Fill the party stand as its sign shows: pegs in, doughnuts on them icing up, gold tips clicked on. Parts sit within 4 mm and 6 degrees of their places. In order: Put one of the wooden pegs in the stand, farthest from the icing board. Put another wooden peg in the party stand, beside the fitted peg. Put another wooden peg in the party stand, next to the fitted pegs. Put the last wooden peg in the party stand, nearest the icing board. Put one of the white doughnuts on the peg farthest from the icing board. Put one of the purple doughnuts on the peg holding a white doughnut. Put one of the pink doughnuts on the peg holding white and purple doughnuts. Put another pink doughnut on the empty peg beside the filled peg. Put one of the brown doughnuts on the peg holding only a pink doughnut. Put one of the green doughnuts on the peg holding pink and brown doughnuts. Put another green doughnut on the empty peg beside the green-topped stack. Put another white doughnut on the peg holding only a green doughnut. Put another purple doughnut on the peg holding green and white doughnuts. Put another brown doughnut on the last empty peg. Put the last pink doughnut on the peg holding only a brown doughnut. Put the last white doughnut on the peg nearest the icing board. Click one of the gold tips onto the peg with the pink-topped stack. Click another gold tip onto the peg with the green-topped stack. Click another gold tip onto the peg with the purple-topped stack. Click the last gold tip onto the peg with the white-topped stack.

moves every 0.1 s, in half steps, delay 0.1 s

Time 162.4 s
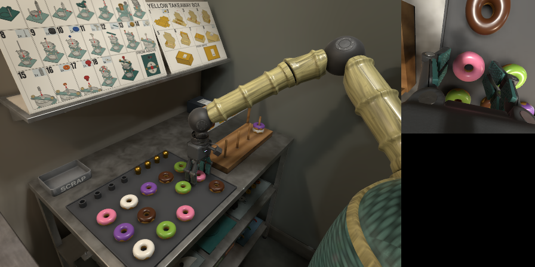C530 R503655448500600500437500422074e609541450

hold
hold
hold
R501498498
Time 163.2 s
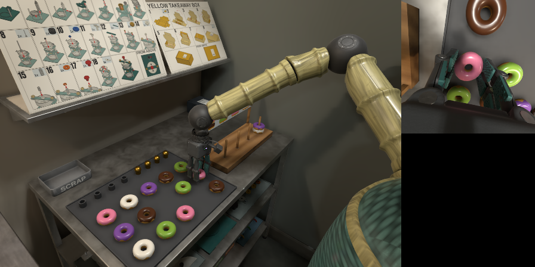C530 R504649449500600500437500422049e612537449

R530420537e553476494
R544426552e563482498
R552438562e566490501
R555446567e565494502
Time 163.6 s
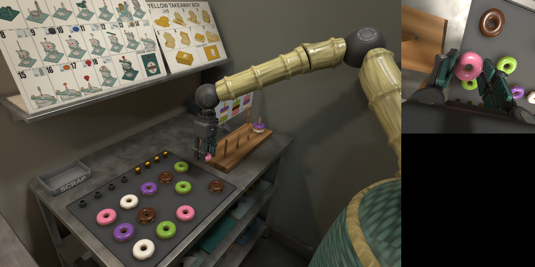C530 R510634456499600500437499422049e622533448

R559460572e564502504
R563472577e561508507
R566486579e557514509
R566496579e555518510
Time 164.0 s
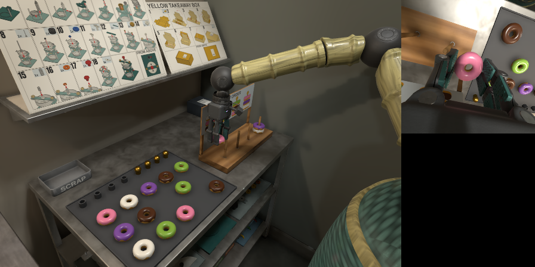C530 R525624474499600499437499422049e640534450

R566500579e550520509
R566500579e549520508
R566500579e547520507
R566500577e543520506
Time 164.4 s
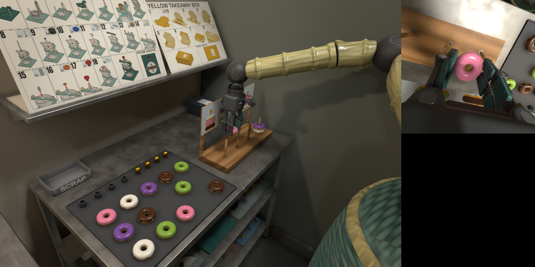C530 R539624490499600499437499422049e649538451

R566500579e541520505
R566500579e535522506
R566500579e531522505
R566500579503498500500e528520505
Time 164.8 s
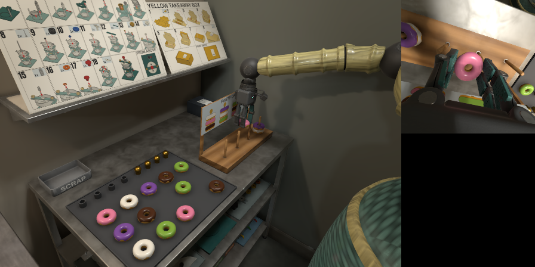C530 R554624507499600499437499423049e658543452

R566500579e525522506
R563498577e518520506
R561498573e515520506
R555498564e511516505
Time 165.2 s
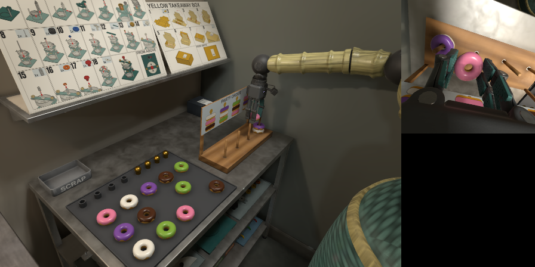C530 R569624525499600500437499422049e664548454

R538500547e504512505
R524500532
R512498514
hold
